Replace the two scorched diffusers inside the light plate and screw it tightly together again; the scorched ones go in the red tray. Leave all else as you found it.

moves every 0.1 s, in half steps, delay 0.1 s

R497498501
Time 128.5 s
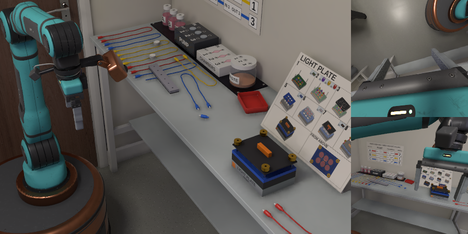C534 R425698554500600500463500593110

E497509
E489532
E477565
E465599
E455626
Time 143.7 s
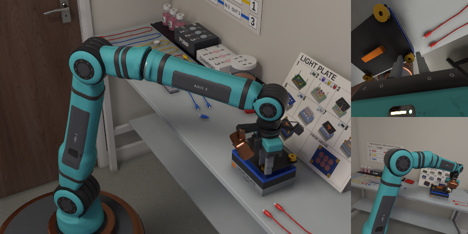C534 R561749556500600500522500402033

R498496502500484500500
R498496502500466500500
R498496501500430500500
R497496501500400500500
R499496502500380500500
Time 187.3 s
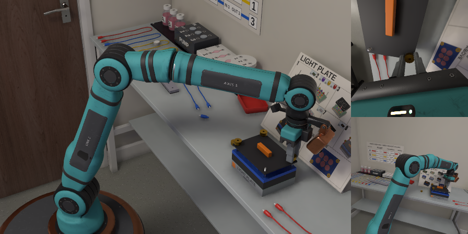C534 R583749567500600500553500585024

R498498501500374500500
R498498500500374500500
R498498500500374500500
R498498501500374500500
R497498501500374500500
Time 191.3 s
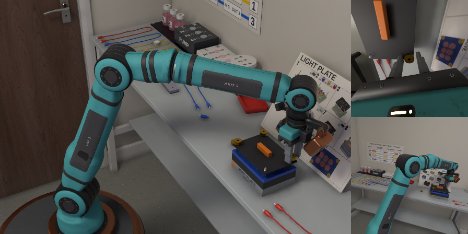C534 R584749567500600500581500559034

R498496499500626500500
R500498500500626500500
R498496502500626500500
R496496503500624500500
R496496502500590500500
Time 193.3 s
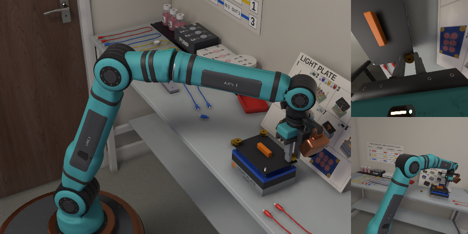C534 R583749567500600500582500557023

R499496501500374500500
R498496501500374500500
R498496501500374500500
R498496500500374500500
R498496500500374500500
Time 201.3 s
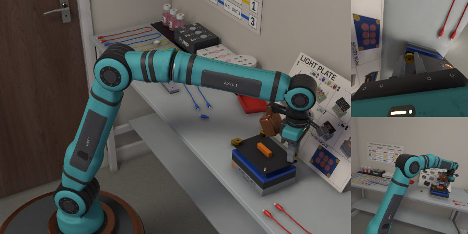C534 R583748567500600501451501413023

hold
hold
hold
R498474501
R495452503500504500500
R481434516500524500500
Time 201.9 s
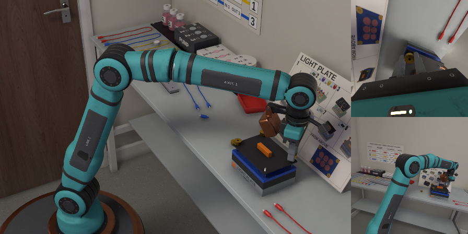C534 R583746567500600501456500410023

R462434532500550500500
R435452556500572500500
R414474573500584500500
R403492586500588500500
R399500587500588500500
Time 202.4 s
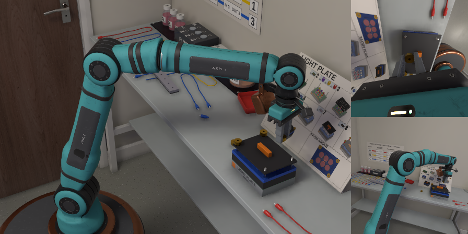C534 R573735576500600500424500435023

R400506588502588501500
R400510587502586501500
R403520585502586501500
R404534582500586500500
R412554576500588500500
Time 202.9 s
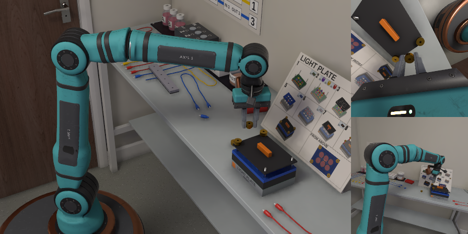C534 R551737596500600500400500500023

R423574568502588500500
R440594553502590499500
R454606539502590499500
R470608524500584500500
R482596513500574500500
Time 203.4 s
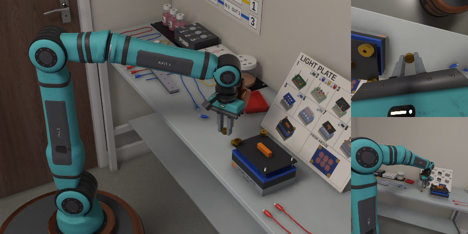C534 R535756610500600500425500566023

R493572505500548500500
R496548502
R497524501
hold
R498498499
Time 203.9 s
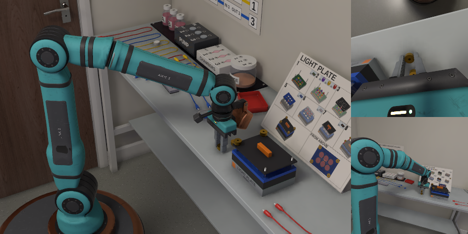C534 R533773612500600500452500588023

hold
hold
hold
R497498501500500500512
hold
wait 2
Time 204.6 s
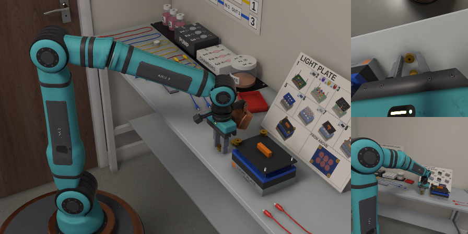C534 R533773612500600500452500588035

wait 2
R498474499
R498452499499506497500
R500440500499532497500
R497446501500566500500
R500448500500592500500
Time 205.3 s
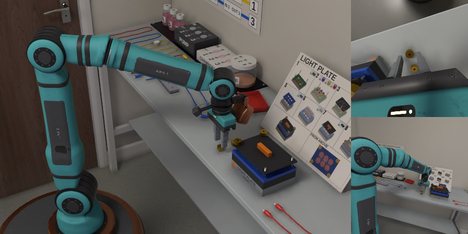C534 R533765612501600500462500593035

R499448497500606500500
R501444496500610500500
R500444494500612500500
R503446493500610500500
R503446490498610501500
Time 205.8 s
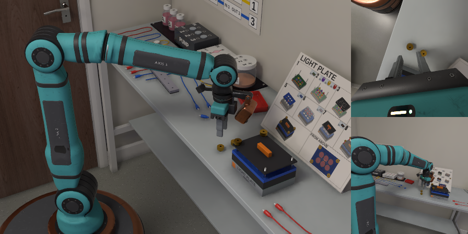C534 R533753611500600500545500589035

R506448487500612500500
R507450483500612500500
R508454476500612500500
R510460471499610502500
R515470465499612502500
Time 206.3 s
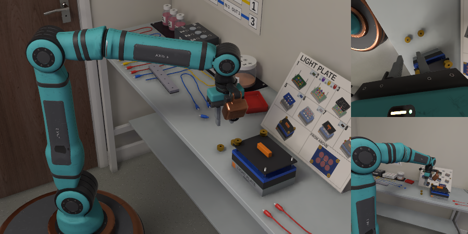C534 R535742607500600500598500520035

R518478462500612500500
R519488459500612500500
R520496456500610500500
R519504456500610500500
R518506456498610501500
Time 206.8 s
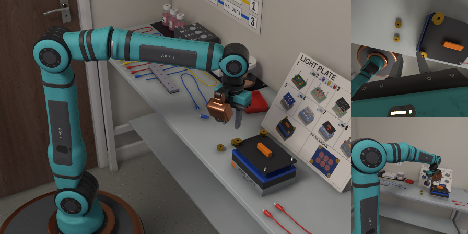C534 R540739598500600500577500436035

R517508458499608501500
R516512463500600500500
R511514472500580500500
R504512485500558500500
R501508494498532500500
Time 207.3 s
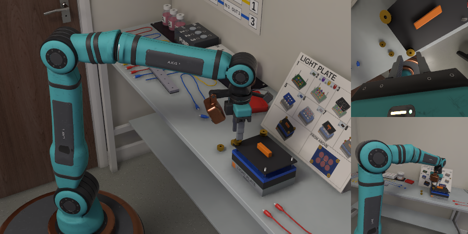C534 R544742589499600501509501400035

hold
hold
hold
R498508502
R498520502
R498530502
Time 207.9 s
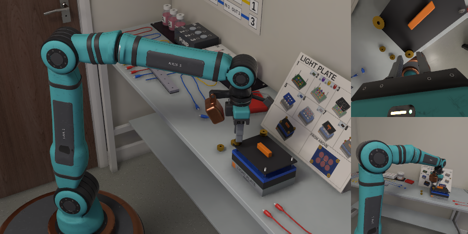C534 R544743589499600500500500400035

R498532500
R496522500
hold
R496498502
hold
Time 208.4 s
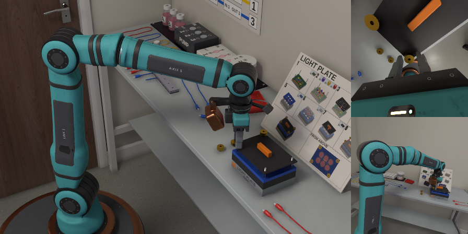C534 R544749588499600500500500400035

hold
R498498500502486498464
R498498500502468498500
R498496502500432500500
R498496502500402500500
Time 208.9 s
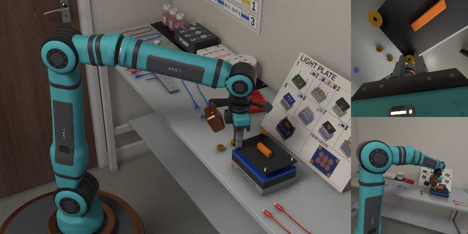C534 R544749589500600501513501401024

R498496502500380500500
R497496501501376498500
R497496501500374500500
R497496500500374500500
R498496501500374500500
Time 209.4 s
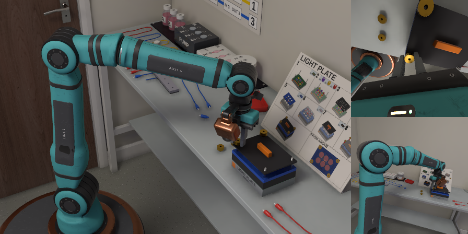C534 R544749589499600500588501453024

R498496501500376500500
R498496500500376500500
R498496500500376500500
R498496502500374500500
R497496501500374500500
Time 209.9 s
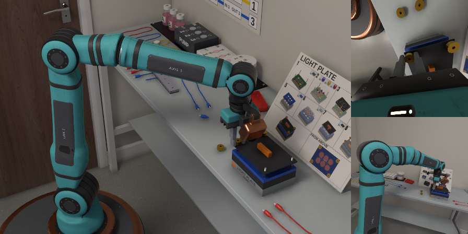C534 R544749589499600500587501549024

R497496500500374500500
R497496500500376500500
R498496501500376500500
R498496501500376500500
R498496500500374500500
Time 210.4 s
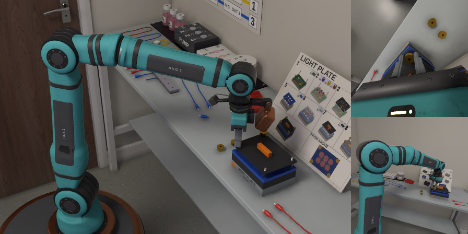C534 R544749589500600499504501600024

R498496500500374500500
R498496501500374500500
R497496501500376500500
R497496500500376500500
R498496501500376500500
